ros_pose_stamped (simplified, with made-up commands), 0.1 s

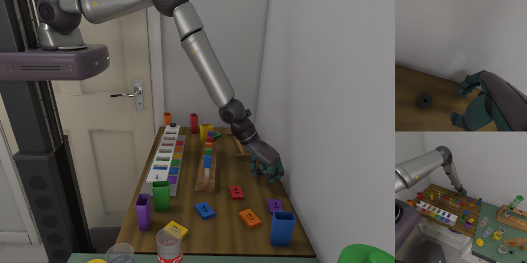R 680 -194 37, 0 1 -100, 92 -40 0, 38, tips 15 21 124, 24 73 125, 6 74 125, -10 40 66, -21 39 59. Camera 438 -843 493, 4 91 -42, 100 -4 1
pose: {position: {x: 0.6796, y: -0.1945, z: 0.0367}, orientation: {x: -0.837, y: -0.546, z: -0.004, w: 0.001}}
gripper: {position: 0.0380}
thumb: {thumb_x: 0.0147, thumb_y: 0.0206, thumb_z: 0.1242}
index: {index_x: 0.0242, index_y: 0.0734, index_z: 0.1250}
middle: {middle_x: 0.0059, middle_y: 0.0738, middle_z: 0.1255}
ring: {ring_x: -0.0096, ring_y: 0.0404, ring_z: 0.0655}
little: {little_x: -0.0214, little_y: 0.0393, little_z: 0.0594}

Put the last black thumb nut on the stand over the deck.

pose: {position: {x: 0.6815, y: -0.1566, z: 0.0440}, orientation: {x: -0.783, y: -0.622, z: -0.001, w: 0.000}}
gripper: {position: 0.0383}
thumb: {thumb_x: 0.0148, thumb_y: 0.0206, thumb_z: 0.1242}
index: {index_x: 0.0248, index_y: 0.0739, index_z: 0.1251}
ring: {ring_x: -0.0097, ring_y: 0.0404, ring_z: 0.0657}
little: {little_x: -0.0210, little_y: 0.0391, little_z: 0.0594}
